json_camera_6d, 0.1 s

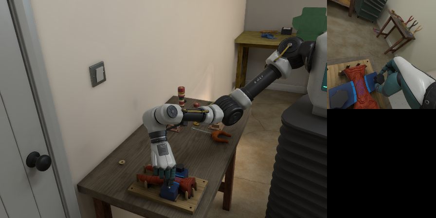R 18 248 973, 3 89 45, 26 42 -87, 19, tips 15 22 124, 15 66 125, 6 45 63, -10 43 56, -22 42 51. Base. Camera 755, -4 -90 -44
{"arm": {"position": [0.018, 0.248, 0.973], "rotation": [0.965, -0.145, 0.217, 0.258, 0.423, -0.868], "gripper": 0.019, "thumb": [0.015, 0.022, 0.124], "index": [0.015, 0.066, 0.125], "middle": [0.006, 0.045, 0.063], "ring": [-0.010, 0.043, 0.056], "little": [-0.022, 0.042, 0.051]}, "base": [0.000, 0.000, 0.000]}

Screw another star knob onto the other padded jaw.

{"arm": {"position": [0.019, 0.253, 0.976], "rotation": [0.965, -0.152, 0.213, 0.259, 0.427, -0.866], "gripper": 0.004, "thumb": [0.015, 0.029, 0.122], "index": [0.016, 0.059, 0.124], "middle": [0.006, 0.045, 0.063], "ring": [-0.010, 0.042, 0.057], "little": [-0.021, 0.042, 0.052]}, "base": [0.000, 0.000, 0.000]}
